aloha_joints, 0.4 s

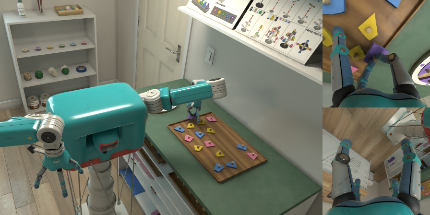R joints 115 78 -77 117 125 -98 -24, 341 -245 323, 0 0 -100, 0 100 0, 126, tips 0 -73 123, 72 0 123, 0 72 123, -72 0 123. L joints 97 80 118 111 81 61 94, -75 641 61, -1 0 -100, -18 -98 0, 6, tips 0 9 123, 85 0 118, 0 -11 123, -84 0 118. Torso joints 446. Base. Camera 1044 -318 1094, -69 44 -57, 48 87 9
[1.693, 1.396, 2.053, 1.944, 1.409, 1.058, 1.635, 0.05, 0.000, 0.009, 0.123, 0.085, 0.000, 0.118, 0.000, -0.011, 0.123, -0.084, 0.000, 0.118, 2.008, 1.355, -1.340, 2.048, 2.188, -1.704, -0.410, 1.00, 0.000, -0.073, 0.123, 0.072, 0.000, 0.123, 0.000, 0.072, 0.123, -0.072, 0.000, 0.123, 0.446, 0.000, 0.000, 0.000]

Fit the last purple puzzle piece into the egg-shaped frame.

[1.661, 1.552, 2.021, 1.824, 1.352, 1.093, 1.598, 0.00, 0.000, -0.003, 0.116, 0.080, 0.000, 0.120, 0.000, 0.005, 0.113, -0.075, 0.000, 0.122, 2.008, 1.354, -1.340, 2.047, 2.188, -1.704, -0.411, 1.00, 0.000, -0.073, 0.123, 0.072, 0.000, 0.123, 0.000, 0.072, 0.123, -0.072, 0.000, 0.123, 0.446, 0.000, 0.000, 0.000]
